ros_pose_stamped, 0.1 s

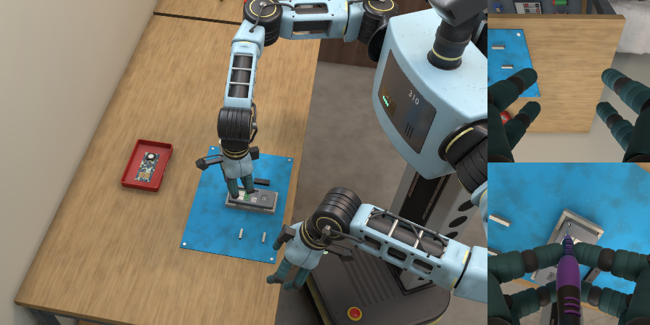R 486 -47 76, 0 -1 -100, -2 -100 1, 3, tips 18 -10 107, 19 9 107, -19 5 109, -19 -5 109. L 478 233 177, 31 -17 -94, 49 87 0, 58, tips 19 37 131, 19 -36 131, -19 -37 131, -19 36 131. Base. Camera 707 680 1135, -19 -59 -79, -95 31 0
right_pose: {position: {x: 0.4858, y: -0.0470, z: 0.0763}, orientation: {x: 1.000, y: -0.010, z: -0.002, w: 0.003}}
right_gripper: {position: 0.0029}
right_thumb: {thumb_x: 0.0182, thumb_y: -0.0099, thumb_z: 0.1070}
right_index: {index_x: 0.0186, index_y: 0.0092, index_z: 0.1074}
right_middle: {middle_x: -0.0186, middle_y: 0.0047, middle_z: 0.1091}
right_ring: {ring_x: -0.0186, ring_y: -0.0046, ring_z: 0.1093}
left_pose: {position: {x: 0.4781, y: 0.2329, z: 0.1771}, orientation: {x: 0.248, y: 0.952, z: -0.044, w: 0.172}}
left_gripper: {position: 0.0577}
left_thumb: {thumb_x: 0.0186, thumb_y: 0.0375, thumb_z: 0.1314}
left_index: {index_x: 0.0186, index_y: -0.0364, index_z: 0.1310}
left_middle: {middle_x: -0.0186, middle_y: -0.0368, middle_z: 0.1311}
left_ring: {ring_x: -0.0186, ring_y: 0.0365, ring_z: 0.1311}
base: {forward: 0.0000, left: 0.0000, turn_left: 0.000}

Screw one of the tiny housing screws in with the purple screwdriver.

right_pose: {position: {x: 0.4896, y: -0.0361, z: 0.0732}, orientation: {x: 0.937, y: -0.349, z: -0.008, w: 0.003}}
right_gripper: {position: 0.0000}
right_thumb: {thumb_x: 0.0174, thumb_y: 0.0002, thumb_z: 0.0993}
right_index: {index_x: 0.0256, index_y: -0.0057, index_z: 0.0936}
right_middle: {middle_x: -0.0186, middle_y: -0.0127, middle_z: 0.0918}
right_ring: {ring_x: -0.0186, ring_y: 0.0126, ring_z: 0.0919}
left_pose: {position: {x: 0.4787, y: 0.2327, z: 0.1775}, orientation: {x: 0.249, y: 0.952, z: -0.044, w: 0.172}}
left_gripper: {position: 0.0580}
left_thumb: {thumb_x: 0.0185, thumb_y: 0.0371, thumb_z: 0.1316}
left_index: {index_x: 0.0186, index_y: -0.0368, index_z: 0.1311}
left_middle: {middle_x: -0.0186, middle_y: -0.0371, middle_z: 0.1311}
left_ring: {ring_x: -0.0186, ring_y: 0.0368, ring_z: 0.1311}
